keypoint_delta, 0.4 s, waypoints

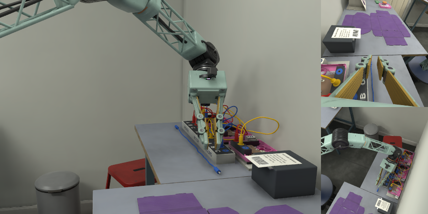R 147 302 928, -1 65 -76, -100 -1 1, 20. Base. Camera 385, 0 21 98, 100 0 0

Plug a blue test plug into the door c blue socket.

R497536487530476490531476478 B500500500
